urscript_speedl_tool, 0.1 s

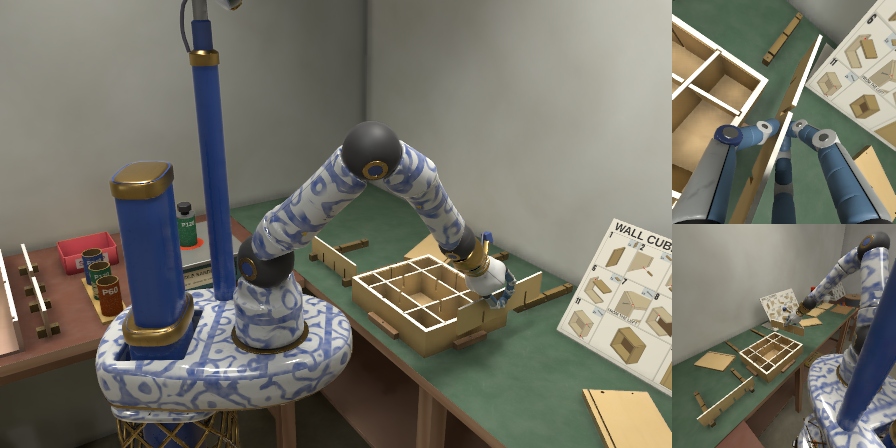R 373 705 1215, 54 74 40, 60 0 -80, 0, tips 0 -14 146, 5 2 146, -5 2 146. Base. Camera 838, 0 40 92, 100 1 0

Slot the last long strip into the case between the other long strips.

speedl(in_tool([0.030, -0.091, -0.046, 0.44, 0.00, -0.48]), a=5)
rq_move(210)
set_thumb([0.000, 0.000, 0.000])
set_index([0.000, 0.000, 0.000])
set_middle([0.000, 0.000, 0.000])
set_base([0.000, 0.000, 0.00])
